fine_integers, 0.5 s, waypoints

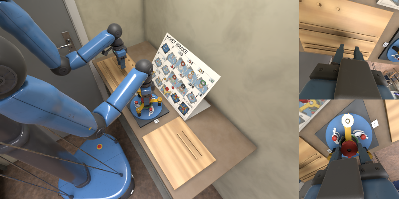R 455 -54 85, 0 0 -100, -37 -93 0, 53. L 452 242 106, 0 -1 -100, 1 -100 1, 34. Base. Camera 210 -524 790, 30 52 -80, 86 -51 -1
45521,-5364,8483,-30828,5972,38,5251,45245,24212,10641,31356,84,-8,3418,0,0,0

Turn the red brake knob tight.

45536,-5359,8454,-30775,6240,40,6751,45289,24198,10613,31358,84,-15,3418,-1,-10,-1
